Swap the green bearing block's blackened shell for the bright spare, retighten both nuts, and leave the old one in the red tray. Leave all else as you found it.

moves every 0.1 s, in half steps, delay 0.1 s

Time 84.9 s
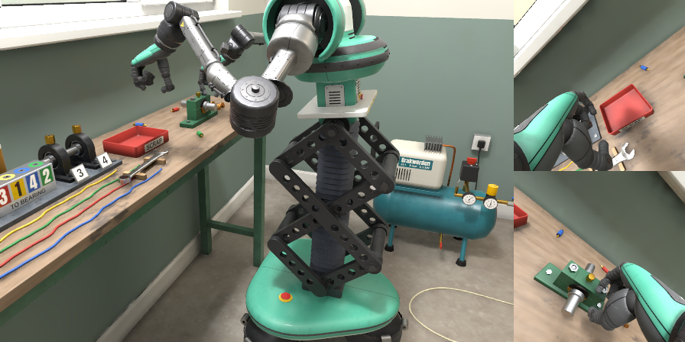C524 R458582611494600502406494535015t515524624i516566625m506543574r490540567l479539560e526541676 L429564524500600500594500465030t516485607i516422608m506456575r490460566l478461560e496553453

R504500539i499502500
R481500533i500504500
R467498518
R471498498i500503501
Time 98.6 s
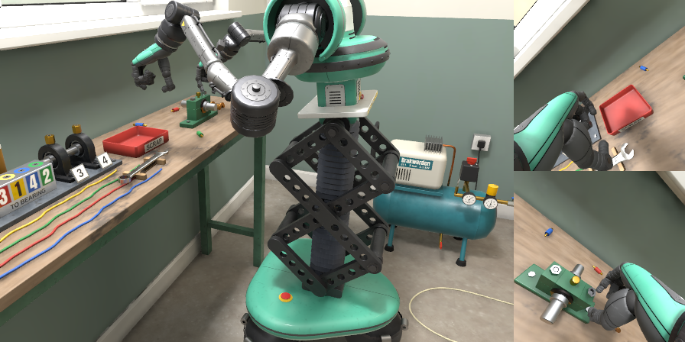C524 R454581618494600502407494536016t515525624i515569625m506543574r490540567l479539560e529540678 L429564525500600500594500465030t516485607i516422608m506456575r490460566l478461560e496553453

R498500478
R496500482
R498498483
R504498484i501495499
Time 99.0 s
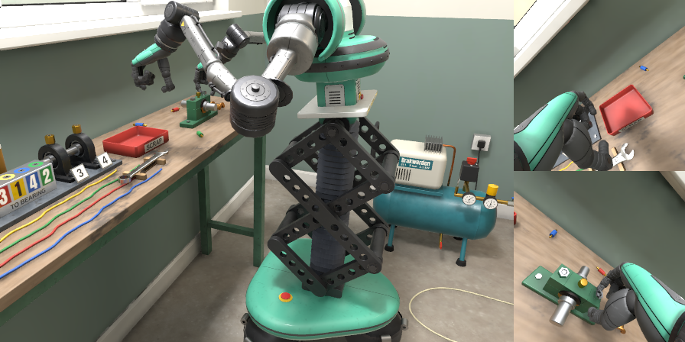C524 R453581614494600502407494536019t515525624i514573626m506543574r490540567l479539560e526541676 L429564525500600500594500465030t516485607i516422608m506456575r490460566l478461560e496553453

R511498485
R514500487i501493499
R517500494i501492499
R519498499i500491499
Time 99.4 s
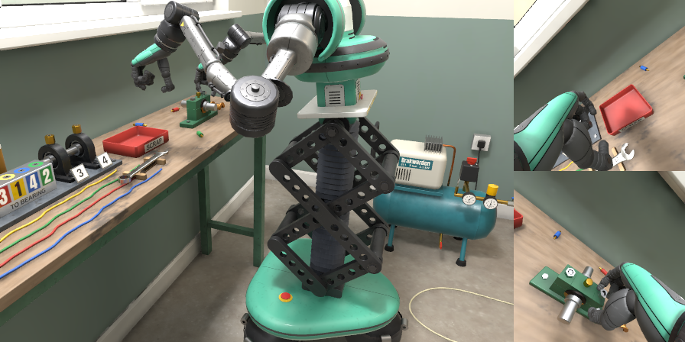C524 R455581612494600502407494535019t515524624i515573626m506543574r490540567l479539560e524542675 L429564524500600500594500465030t516485607i516422608m506456575r490460566l478461560e496553453

R518492496i500491499
R514486492i499494499
R507482492
R497482501i499503500
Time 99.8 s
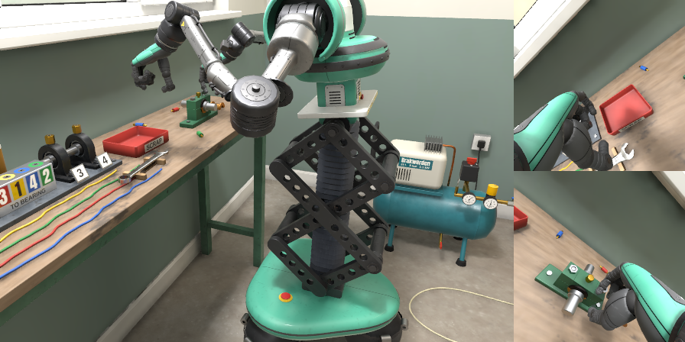C524 R458579610494600502407494535015t515524624i516565625m506543574r490540567l479539560e525542675 L429564524500600500594500465030t516485607i516422608m506456575r490460566l478461560e496553453

R471488523i500504501
R452494542i500504501
R464498532
R486498513
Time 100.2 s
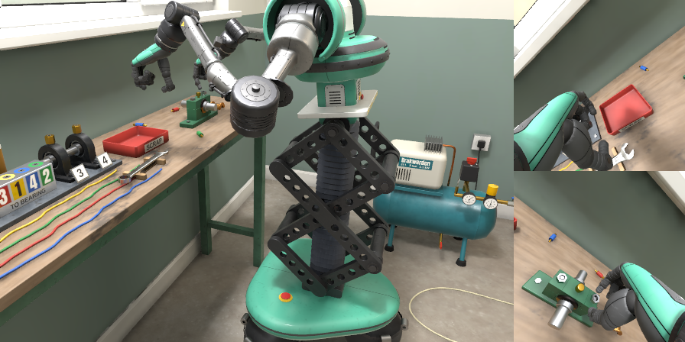C524 R451577615495600502407494536016t515525624i515568626m506543574r490540567l479539560e524540676 L429564524500600500594500465030t516485607i516422608m506456575r490460566l478461560e496553453

hold
hold
hold
hold
R501500498500536500500t500503499i500497499
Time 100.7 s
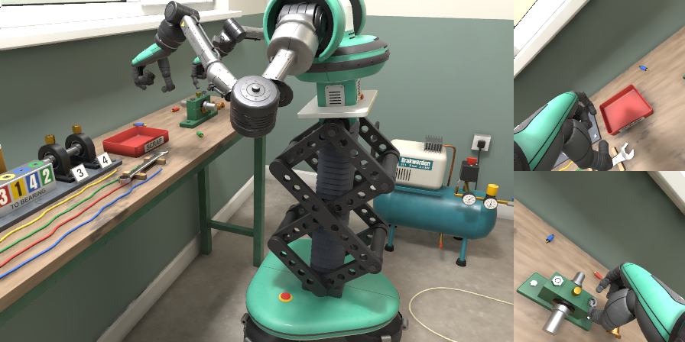C524 R451577616494600502407494536016t515525624i515569626m506543574r490540567l479539560e525539676 L429564524500600500594500465030t516485607i516422608m506456575r490460566l478461560e496553453

R501500498500574500500t501511498i501489498m500500498r500500498l500500498e432482457
R500500496500600500500t500503500i500497500m500500499r500500499l501500500e409448442
R497498498503612499500t501510498i501490498m500500498r500500498l500500499e404422430
R498498499503618499500t499497501i499504501m500500501r500500501l500500501e410394420
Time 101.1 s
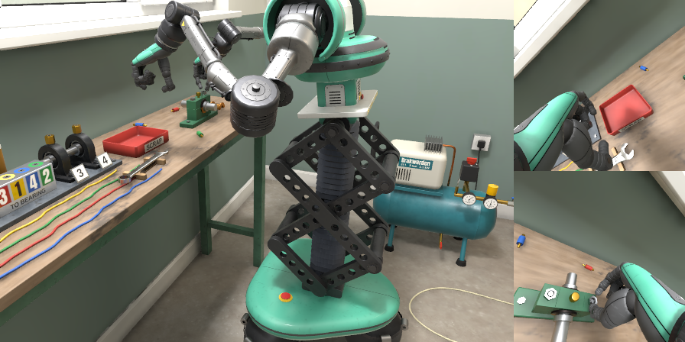C524 R451577616496600503431495572006t516531623i516562625m506543573r490540565l479539559e513535669 L429564525500600500594500465030t516485607i516422608m506456575r490460566l478461560e496553453

R499496502503620499500e426384415
R500494504503622499500i499506501e447404418
R500494504503622499500e462438424
R499496502500620500500t500499500e472464436
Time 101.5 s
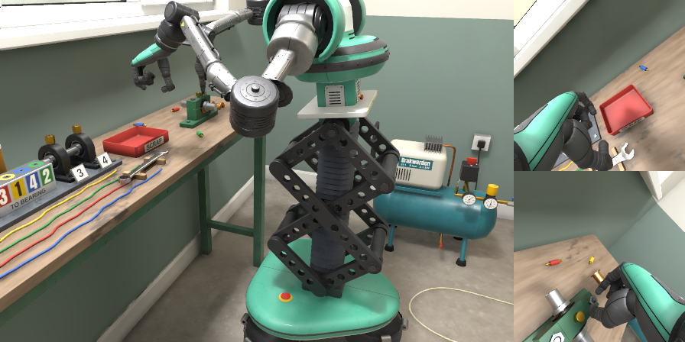C524 R451578616500600506509494599010t515529624i515565625m506543574r490540566l479539560e498515652 L429564524500600500594500465030t516485607i516422608m506456575r490460566l478461560e496553453

R499498502500618500500e481482453
R499498502500618500500e488490468
R499498502499618502500e494502490
R500498500499618502500
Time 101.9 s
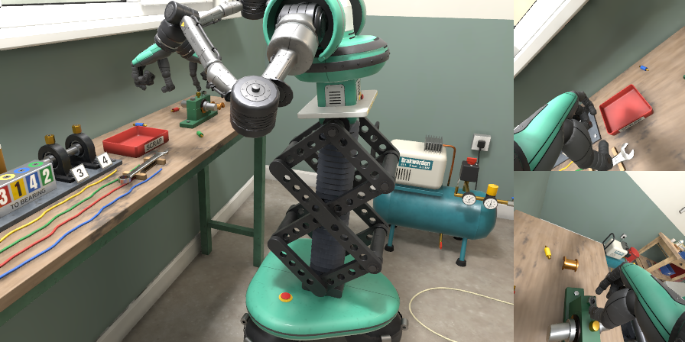C524 R451577616505600504582494557011t515528624i515565625m506543574r490540566l479539560e494509642 L429564524500600500594500465030t516485607i516422608m506456575r490460566l478461560e496553453

R502500501497618501500
R501500503497618501500
R503502504498618499500e539506574
R503500502497616501500
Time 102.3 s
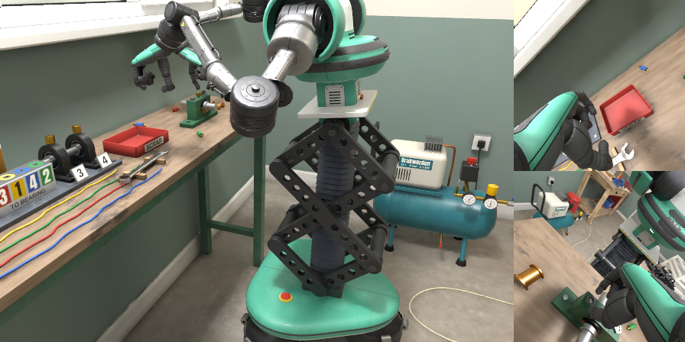C524 R450577616505600499597495474011t515528624i515565625m506543574r490540566l479539560e496513648 L429564524500600500594500465030t516485607i516422608m506456575r490460566l478461560e496553453

R503500502497618501500
R503498502497618501500
R503500502499616502500
R503500499499606502500
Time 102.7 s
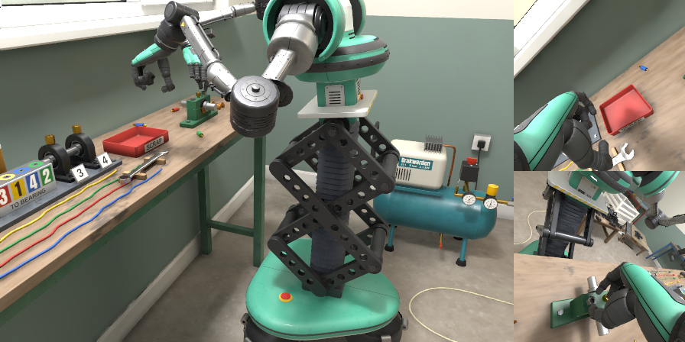C524 R450577616503600495544494410011t515528624i515565625m506543574r490540566l479539560e509512667 L429564524500600500594500465030t516485607i516422608m506456575r490460566l478461560e496553453

R503498499498590503500
R503498499498554503500
hold
hold
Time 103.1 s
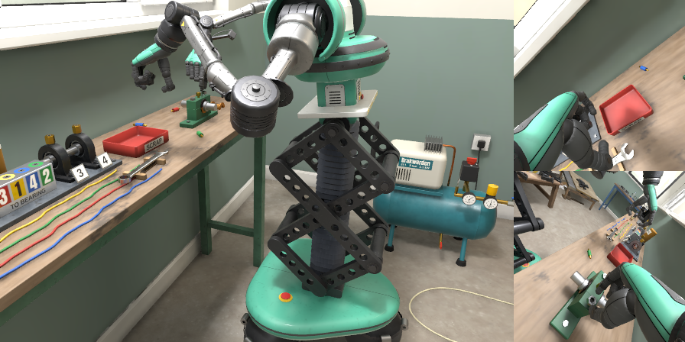C524 R451577616499600494483494402011t515528624i515565625m506543574r490540566l479539560e523508678 L430564525500600500594500465030t516485607i516422608m506456575r490460566l478461560e496553453

hold
R504506500
R506512501
R504514500
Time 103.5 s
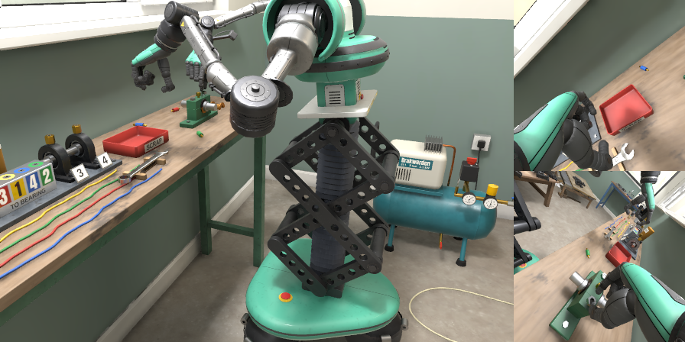C524 R451578616499600494482494402011t515528624i515565625m506543574r490540566l479539560e524508678 L429564524500600500594500465030t516485607i516422608m506456575r490460566l478461560e496553453

R503514499
hold
R500504500
hold
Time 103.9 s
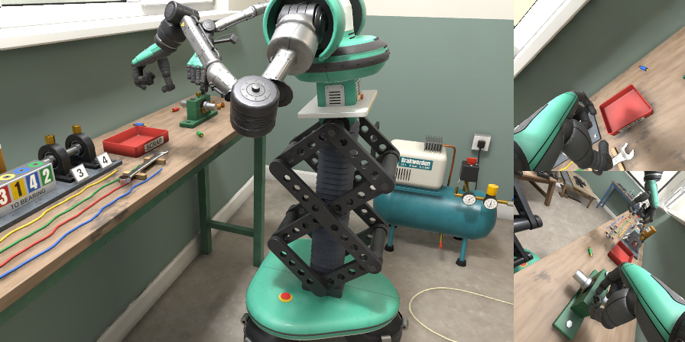C524 R451580616499600494482494402011t515528624i515565625m506543574r490540566l479539560e524509678 L429564524500600500594500465030t516485607i516422608m506456575r490460566l478461560e496553453

hold
R500498500
hold
hold
R500498500
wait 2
R502498501
hold
Rt500505500i500496500
hold
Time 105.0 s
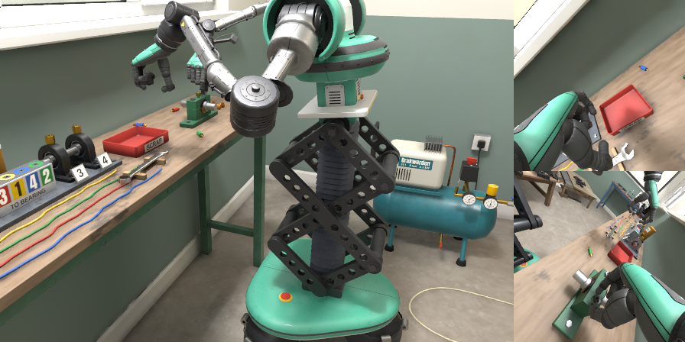C524 R451580616498600494482494402011t515528624i515565625m506543574r490540566l479539560e524509678 L429564524500600500594500465030t516485607i516422608m506456575r490460566l478461560e496553453

Ri500495500
Rt500504500i499500500
Rt500504500
R500500500t501503499i501495499m500500499r500500499l500500499
R500500500500480500500i501493499m500500497r500500497l500500497
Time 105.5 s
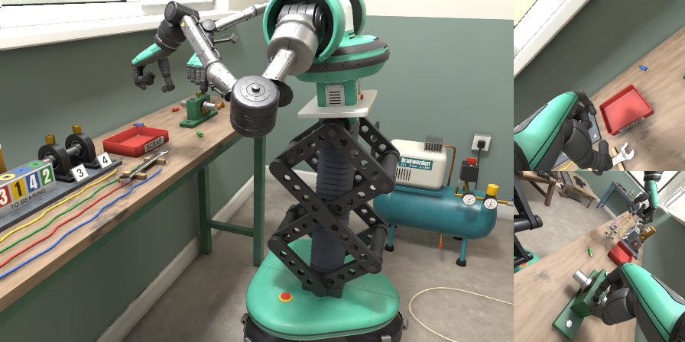C524 R451580616498600494482494402005t515533625i515563626m506543574r490540566l479539560e524509678 L429564524500600500594500465030t516485607i516422608m506456575r490460566l478461560e496553453

R499500497500442500500t500503499i501492498
R498500499501412498500i501493498m500500497r500500497l501500497
R498500499501402498500t500504499m500500497l501501498
R498500499500402500500i501495499r500501498
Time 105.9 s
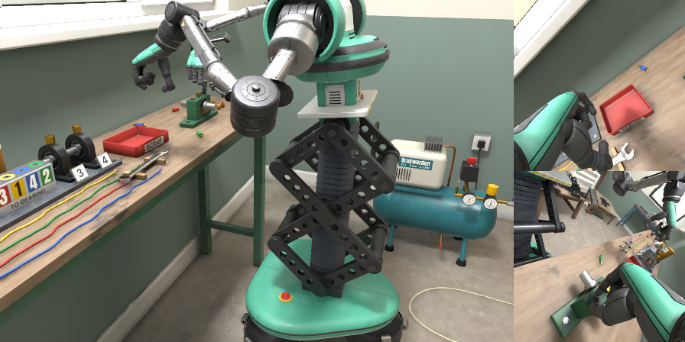C524 R451580616501600494518494402005t515533624i515561626m506544571r490540563l479539557e516512673 L429564524500600500594500465030t516485607i516422608m506456575r490460566l478461560e496553453

R499500497500402500500
R499500497501402498500
R499500497503402499500
R501500498502402501500e454492426
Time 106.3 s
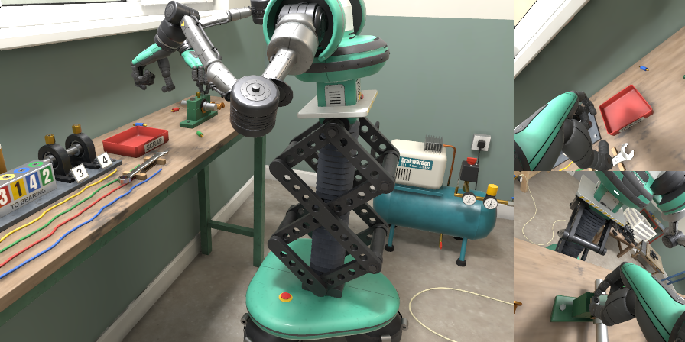C524 R451580616505600496583494445005t516532625i516560626m506544569r490541561l479540555e499516654 L429564525500600500594500465030t516485607i516422608m506456575r490460566l478461560e496553453

R501500498502402501500
R501500498503402499500
R501500498503402499500
R501500498502400501500
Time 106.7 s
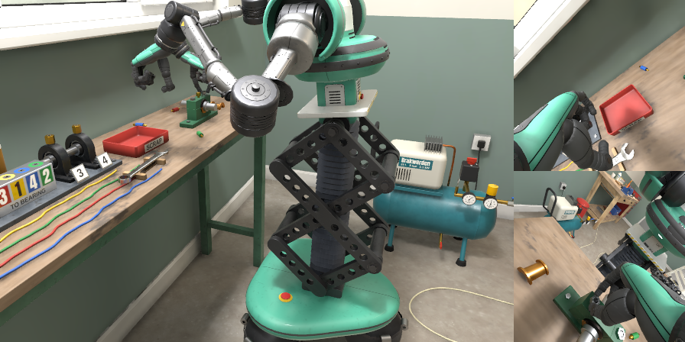C524 R451580616506600500599494513005t517532625i516560626m506544569r490541561l479540555e494513643 L429564524500600500594500465030t516485607i516422608m506456575r490460566l478461560e496553453

R501502498502400501500
R501500498502402501500
R501500498502402501500t497506499i500496499m500500499
R501502498502402501500e515458515
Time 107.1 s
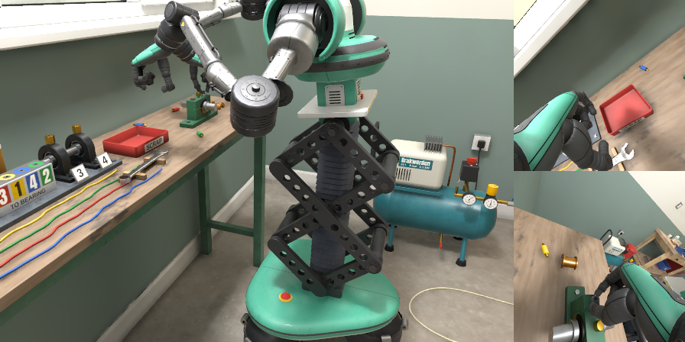C524 R451580616505600504573494568005t517532625i516560626m506544569r490541561l479540555e494509642 L429564524500600500594500465030t516485607i516422608m506456575r490460566l478461560e496553453

R503502499500400500500
R503500499500400500500
R502500501500402500500
R502502501499402502500
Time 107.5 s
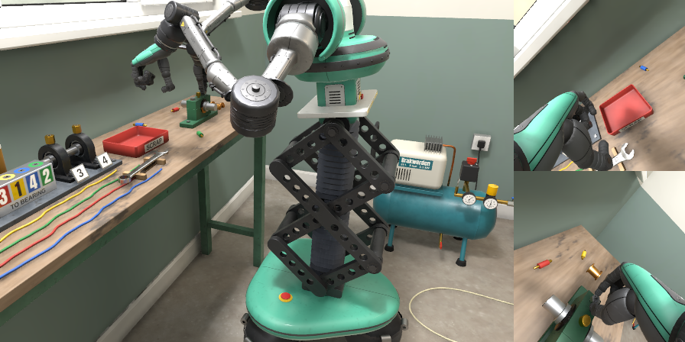C524 R451580616501600506510494599005t514533625i515561626m506544568r490541561l479540555e497501646 L429564524500600500594500465030t516485607i516422608m506456575r490460566l478461560e496553453

R503502502499402502500
R503502502500402500500t501505498
R502502501500400500500e558472560
R502502501498400499500
